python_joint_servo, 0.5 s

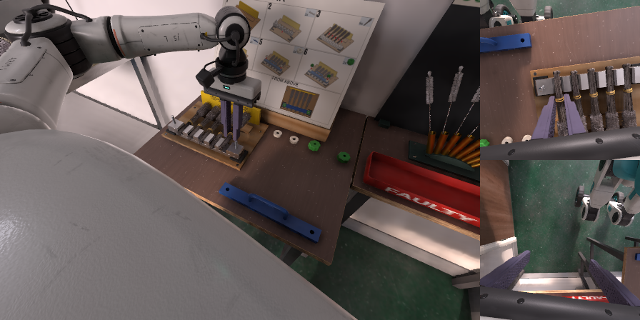R joints 118 76 -87 119 -68 113 -132, 330 -345 224, 0 0 -100, 0 100 0, 128. L joints 87 61 -88 102 -88 92 -129, 442 319 51, -6 -1 -100, -18 98 0, 18. Torso joints 250. Base. Head 38 52. Camera 129 46 453, 49 38 -78, 62 -79 0
right.servo_j([2.062, 1.324, -1.516, 2.083, -1.184, 1.965, -2.301])
right.gripper.move(0.128)
left.servo_j([1.525, 1.066, -1.530, 1.778, -1.544, 1.614, -2.248])
left.gripper.move(0.018)
torso.move(0.250)
base.move(0.000, 0.000, 0.000)
head.move(0.663, 0.902)

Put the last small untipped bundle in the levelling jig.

left.servo_j([1.488, 1.057, -1.543, 1.757, -1.572, 1.570, -2.246])
left.gripper.move(0.000)
